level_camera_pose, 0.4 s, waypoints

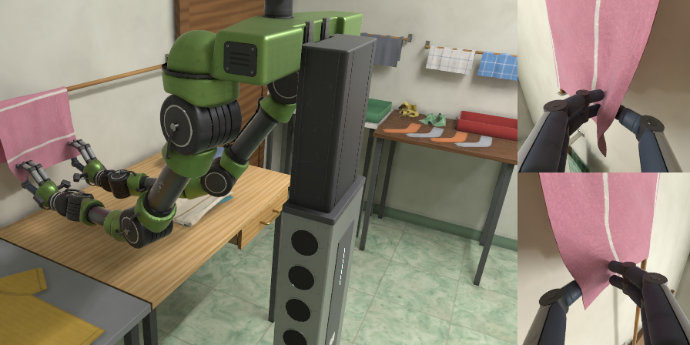R -609 596 1474, -69 -60 40, 52 -80 -30, 12, tips 0 -15 145, 12 15 146, -12 15 146. L -702 602 1301, -72 -61 33, -55 79 25, 0, tips 0 5 140, 12 -8 143, -12 -8 144. Base. Camera 1631, 2 41 91, 100 -5 0
R348649619431440540552420470012t500500500i500500500m500500500 L325650575428439533445579525000t500500500i500500500m500500500 B500500500

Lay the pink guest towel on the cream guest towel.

R348650619431440540552420470000t500514495i500489497m500489497 L324651575t500484491i500514494m500515493
